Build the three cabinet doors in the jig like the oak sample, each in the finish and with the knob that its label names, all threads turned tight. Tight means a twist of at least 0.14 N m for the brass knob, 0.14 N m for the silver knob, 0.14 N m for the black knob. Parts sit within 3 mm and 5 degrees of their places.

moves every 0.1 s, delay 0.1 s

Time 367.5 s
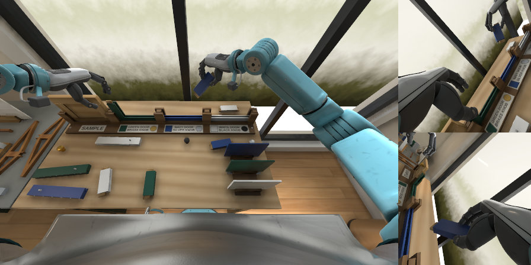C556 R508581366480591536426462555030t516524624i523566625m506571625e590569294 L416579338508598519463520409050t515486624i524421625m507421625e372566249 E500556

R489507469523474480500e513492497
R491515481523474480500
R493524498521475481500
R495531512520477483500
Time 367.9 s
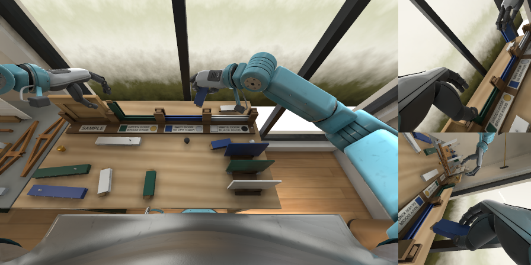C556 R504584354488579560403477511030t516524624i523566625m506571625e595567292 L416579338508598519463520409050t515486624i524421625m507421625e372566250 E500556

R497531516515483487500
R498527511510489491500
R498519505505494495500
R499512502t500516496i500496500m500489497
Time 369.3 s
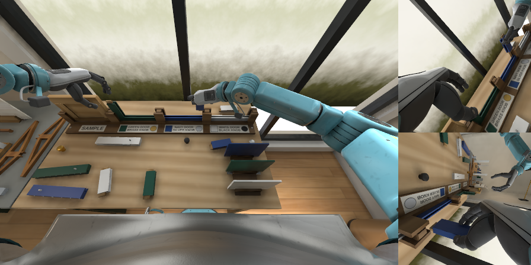C556 R502599360486566574402498482030t516524624i524566626m506571626e593568293 L416579338508598519463520409050t515486624i524421625m507421625e372566249 E500556

R499509500
R500510500
R500510500
R500509499
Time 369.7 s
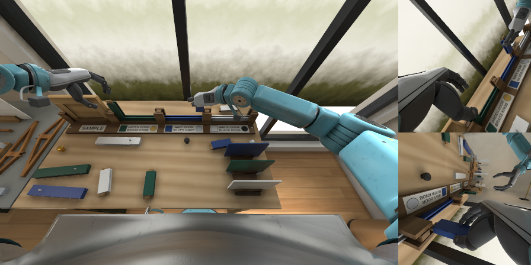C556 R502603360486566574401498483030t516524624i524566626m506571626e593570293 L416579338508598519463520409050t515486624i524421625m507421625e372566249 E500556

R500508500
R500505500
R500503500
hold
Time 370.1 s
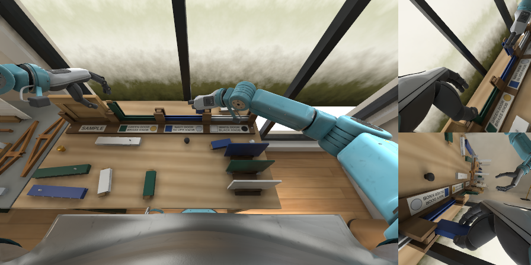C556 R502606360486566574401498483030t516524624i524566626m506571626e592571292 L416579338508598519463520409050t515486624i524421625m507421625e372566249 E500556

hold
hold
R502506500500500499500
R503512500
R503514500499501499500
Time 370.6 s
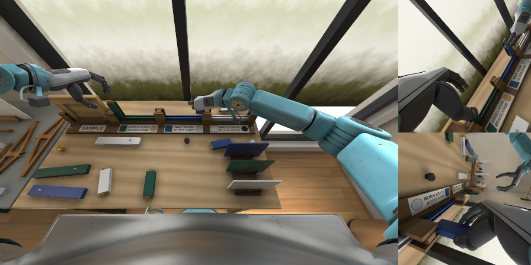C556 R502607360486566574401498483030t516524624i524566626m506571626e592571292 L416579338508598519463520409050t515486624i524421625m507421625e372566249 E500556

R502512500
R501510500
R501509500
R501506500t499515496m500488495
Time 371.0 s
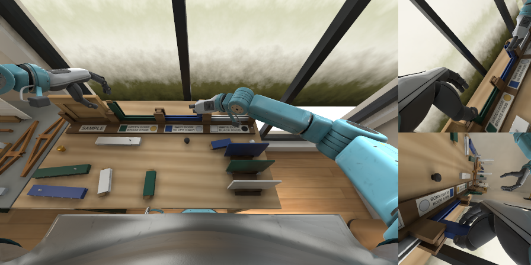C556 R503612360487567573401499484030t516524624i524566626m506571626e592573291 L416579338508598519463520409050t515486624i524421625m507421625e372566249 E500556

R501504500
hold
hold
hold
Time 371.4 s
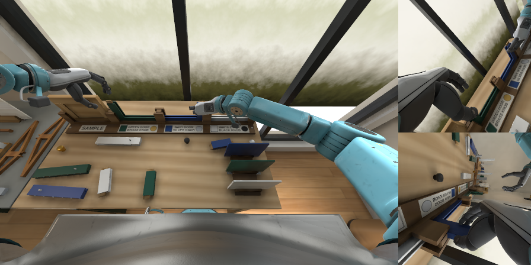C556 R503614360487567573401499484030t515524624i524566626m507571625e592574291 L416579338508598519463520409050t515486624i524421625m507421625e372566250 E500556

Rt500507498i500498499m500494498 L509504499t500499500
R501500500t501500500i500499500m500499500 L519509498
Rt500499500i500501500m500501500 L533515497
Rt500498500i500502500m500501500 L546521495
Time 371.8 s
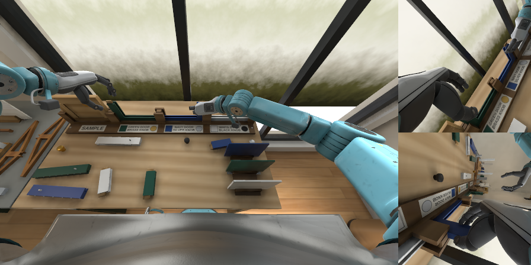C556 R503614360487567573401499484031t515523624i524567626m507573626e592574291 L421581337508598519463520409049t515485624i524421625m507421625e373568250 E500556

Rt500498500i500503500m500502500 L554524494e524531518
R500499500t500497500i500503500m500502500 L557525494
R500496497t500496500i500508500m500504499 L558525494500499499500
R501492492 L558524493500498498500
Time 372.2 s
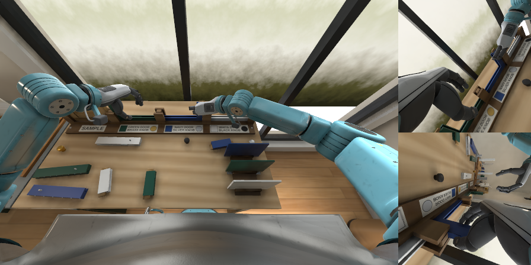C556 R503614360488567573401499484037t515521624i524570626m507575626e592574291 L444592335508598519463520409049t516485624i524421625m507421625e382579258 E500556

R503487485m500502500 L559518493499496496500
R507482481499501501500m500499500 L560513494497493493500
R517480481497505503500m500498500 L561508494495490489500
R528479483494511506500 L561505494494489487500
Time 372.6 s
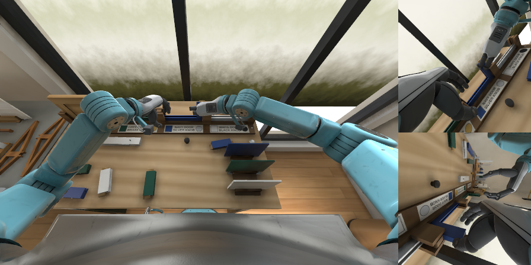C556 R506608353488567573401498485043t515518624i524576626m507577625e596574289 L469599332514598516472520406049t516485624i524421625m507421625e400592266 E500556

R541480487490517509500 L561504493494488487500
R550480491488521511500 L561505494494488487500
R555481493487522512500 L560507494494488487500e546508508
R556481493486523512500 L556512494494488488500e531499512
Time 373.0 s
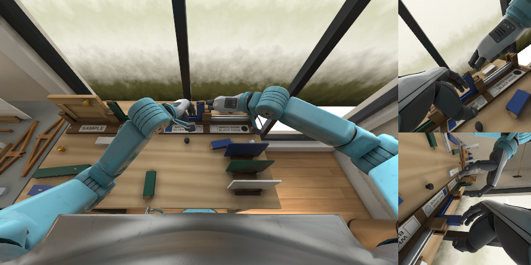C556 R524599348496576565402484512043t515518624i524576626m507576625e608573279 L496601329530595511493514401049t516485624i524421625m507421625e424601270 E500556

R556481493486524512500 L546524495495489488500e522503501
R556481493486524512500 L537537496495490488500e520512484
R556481493486523512500 L529547496495490489500e516516473
R557481493486523512500 L522550497495491490500e511514473
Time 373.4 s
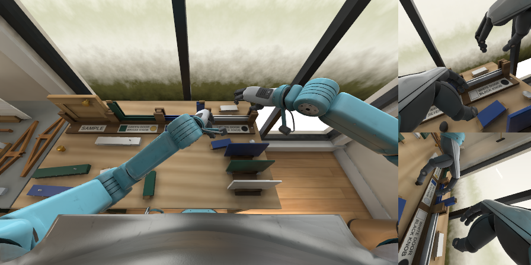C556 R548592344500588548416474548043t515518624i524576626m507576625e622566266 L515612327544589510510506401049t516485624i524421625m507421625e436603270 E500556

R557482493486523512500 L514541497497494492500
R557482493487523512500 L509527498498496495500
R555482494487523511500 L504513499
R551484494488521510500 L501505500500499499500
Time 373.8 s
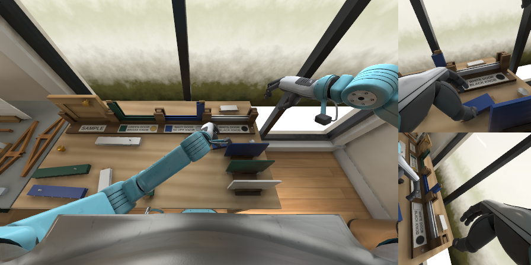C556 R572584340497595530443474577043t515518624i524576626m507576625e632553253 L521627326552585510519500402049t516485624i524421625m507421625e440608261 E500556

R539487496491516508500
R526492497494510505500
R512496498496505502500
R504499500
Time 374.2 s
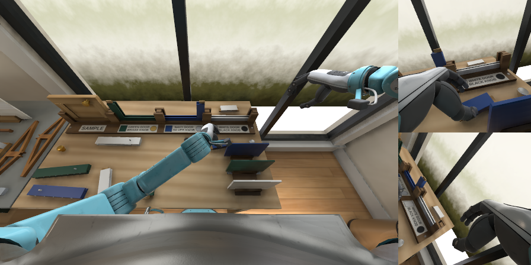C556 R586580338492598520462479590043t515518624i524576626m507576625e635543244 L521627326552585510519500402049t516485624i524421625m507421625e440608261 E500556

R500500501500500500500
hold
hold
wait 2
Re499508501
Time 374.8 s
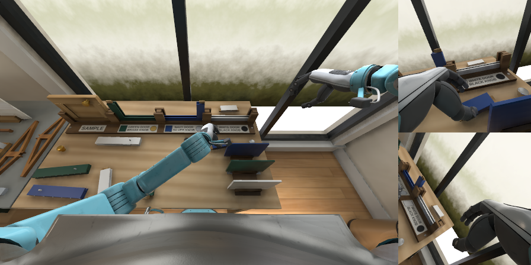C556 R587579338492598519463479591043t515518624i524576626m507576625e635543244 L521627326552585510519500402049t516485624i524421625m507421625e440608261 E500556

Re499513500
Re498515501
Re497518502
Re496523502
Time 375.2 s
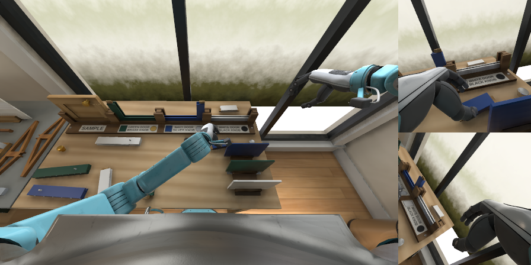C556 R587580338492598519463479591043t515518624i524576626m507576625e634547245 L521627326552585510519500402049t516485624i524421625m507421625e440608261 E500556

Re494528503
Re491533505
Re487536508
Re488529507
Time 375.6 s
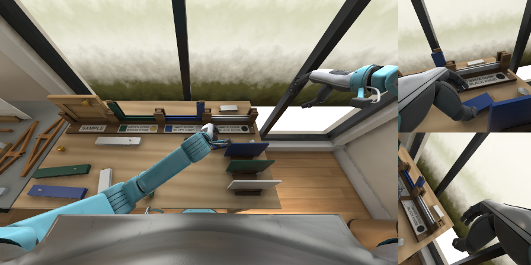C556 R587579338492598519463479591043t515518624i524576626m507576625e632559246 L521627326552585510519500402049t516485624i524421625m507421625e440608261 E500556

hold
hold
L500505500
L500510501
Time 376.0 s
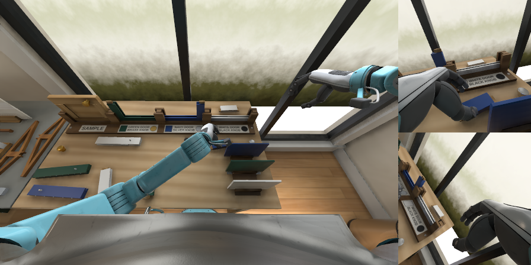C556 R587580338492598519463479591043t515518624i524576626m507576625e629566248 L521628327552585510519500402049t516485624i524421625m507421625e440608261 E500556

L500516501
L500521501
L500521500
L499518500t500497500i500503500m500503500
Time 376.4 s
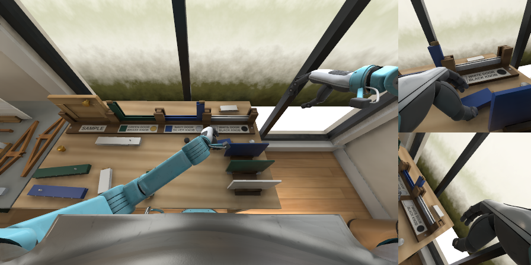C556 R587580338492598519463479591043t515518624i524576626m507576625e629566248 L521635327552585510519500402049t516485624i524421625m507421625e440609259 E500556

L499513500t500495500i500505500m500505500
L500508500i500505500m500505500
Lt500496500i500505500m500505500
Lt499497500i500505500m500505500
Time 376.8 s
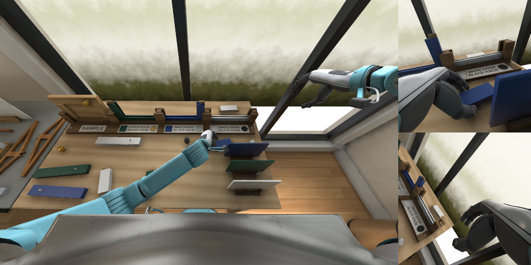C556 R587580338492598519463479591043t515518624i524576626m507576625e629566248 L521640327552585510519500402040t516481624i524426625m507426625e440609257 E500556

Lt499497500i500505500m500505500
L500500500t500497500i500501500m500505500
Lt500501500m500505500
Lt500497499i500503499m500502499
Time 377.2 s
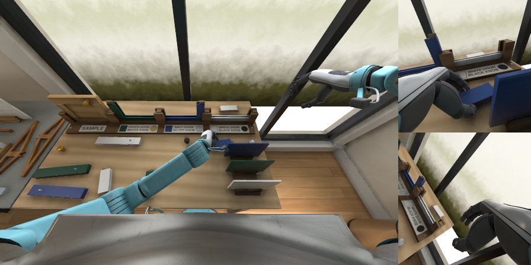C556 R587580338492598519463479591043t515518624i524576626m507576625e629566248 L521640327552585510519500402035t515480624i524429626m507431626e440609257 E500556

Lt501490498i499506499m499504498
L500500500t501486498i499507499m499504498
L500495500
L500489500i500507499m500505499e499499506
L500481500
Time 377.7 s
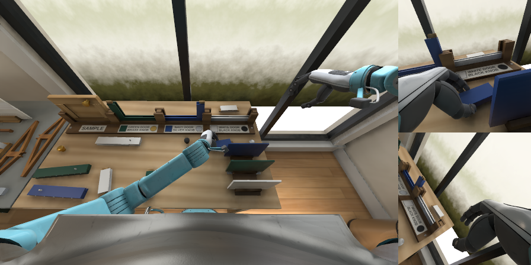C556 R587580338492598519463479591043t515518624i524576626m507576625e629566248 L521639327552585510519500402033t515478624i523430626m506432625e440609257 E500556

L500476500t501488497
L500478500t501487497i499508498
L500485500m500506498
L500492500
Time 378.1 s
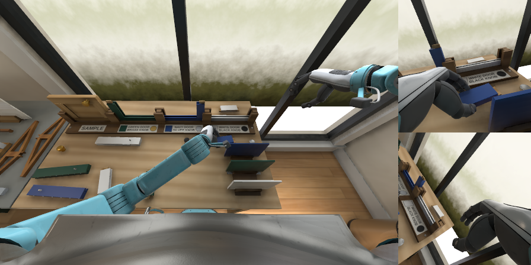C556 R587579338492598519463479591043t515518624i524576626m507576625e629566248 L521630327552585510519500402033t515478624i524430626m507432625e440608260 E500556

Lt501486497
hold
Lt501485497
Li499508498
L498498502501502502500
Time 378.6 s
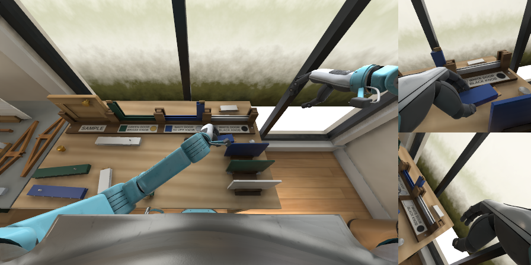C556 R587579338492598519463479591043t515518624i524576626m507576625e629566248 L521628327552585510519500402032t515478624i524430626m507432625e440608260 E500556

L493495505504505505500t502484497i499509498m499507498
L484490510509510511500
L475484514514517517500
L468480518517522521500e460480528
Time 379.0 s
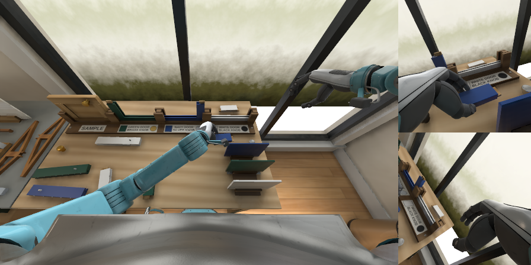C556 R587579338492598519463479591043t515518624i524576626m507576625e629566248 L517626329546588512512508401032t515478624i524431625m506432625e437607263 E500556

L465478520519524523500e455474529
L463478520520524524500e454470526
L463478519520525525500
L463478519520525525500
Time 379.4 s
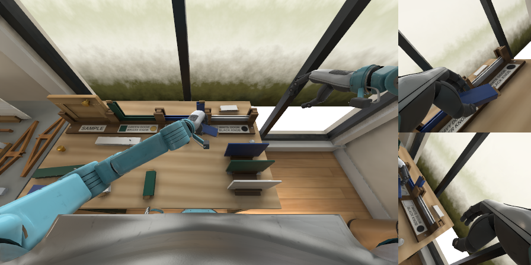C556 R587579338492598519463479591043t515518624i524576626m507576625e629566248 L502618337522594526472532409032t515478624i524431626m506432625e419597274 E500556

L463478520520525524500
L462479520520525524500
L462479519520525524500
L462480519520524525500
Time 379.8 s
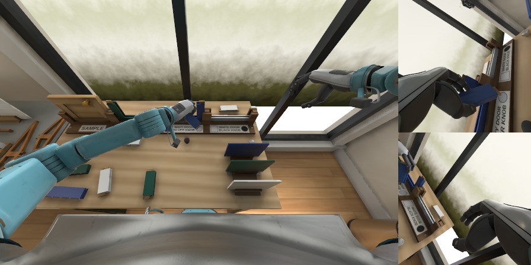C556 R587579338492598519463479591043t515518624i524576626m507576625e629566248 L486608347502587550431537438032t515478624i524431626m506432625e401581280 E500556

L461480519520524525500
L461481519520524524500e470452496
L463483518519524522500
L470490515515521518500
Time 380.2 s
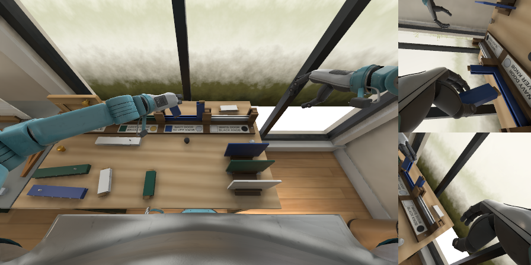C556 R587579338492598519463479591043t515518624i524576626m507576625e629566248 L469599355496568574405520477032t515478624i524431626m506432625e386563279 E500556

L479499511510515512500
L488505507505509506500
L496507503501505502500
L500506500499502500500
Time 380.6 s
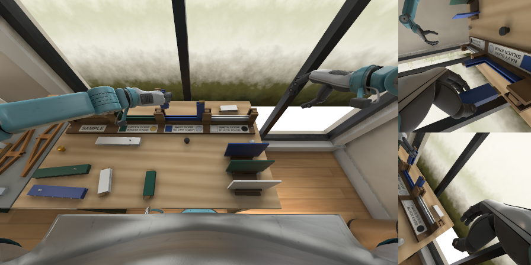C556 R587580338492598519463479591043t515518624i524576626m507576625e629566248 L460597361503554584400503502032t515478624i524431626m506432625e381550278 E500556

hold
L501502500
hold
hold
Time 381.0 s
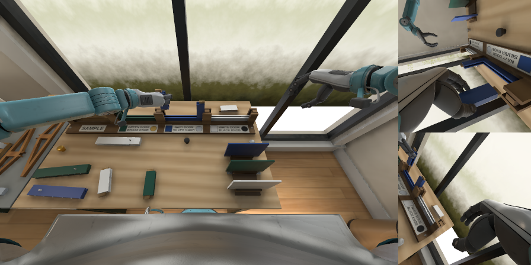C556 R587580338492598519463479591043t515518624i524576626m507576625e629566248 L460599361505555583400503504032t515478624i524431626m506432625e382550279 E500556

hold
L500500499500499500500
L500501499500498501500
L500501499500497501500
L501501499501497501500
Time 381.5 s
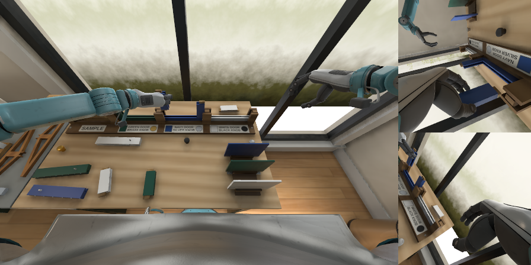C556 R587580338492598519463479591043t515518624i524576626m507576625e629566248 L460599361503555583400502502032t515478624i524431626m506432625e382551278 E500556

L501502499501498501500
L500504499500498501500
L500506500
L500509500
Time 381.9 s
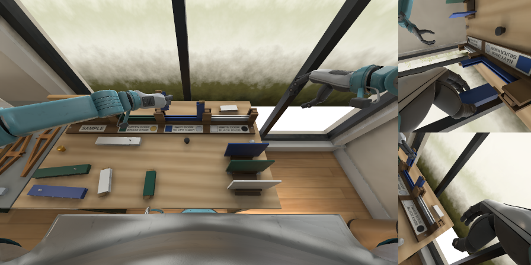C556 R587580338492598519463479591043t515518624i524576626m507576625e629566248 L460600360500555584400501499032t515478624i524431626m506432625e382554278 E500556

L500510500
L500510500
L500508500
L500507499
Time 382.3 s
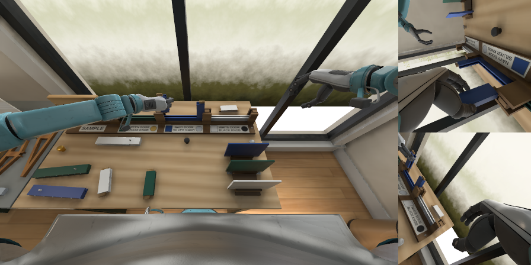C556 R587580338492598519463479591043t515518624i524576626m507576625e629566248 L460604360499555584400501498032t515478624i524431626m506432625e383557278 E500556

L500505500
L500503500
hold
hold
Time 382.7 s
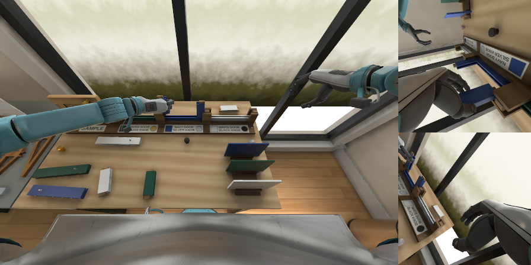C556 R587580338492598519463479591043t515518624i524576626m507576625e629566248 L460606360499555584400501498032t515478624i524431626m506432625e383558278 E500556

hold
L499504500499501500500t501483496i498510498m500506498
L497507501498501500500
L497510501498500500500
L498511500498500500500
